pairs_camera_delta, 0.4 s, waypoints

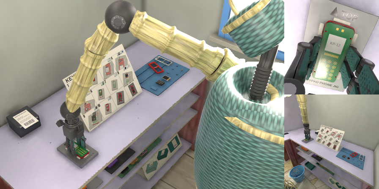R -307 243 1586, -1 77 64, 64 -49 60, 46. Camera 1264, 1 -76 -65

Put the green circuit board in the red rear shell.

position x=+1 y=+0 z=+0 grip=+15
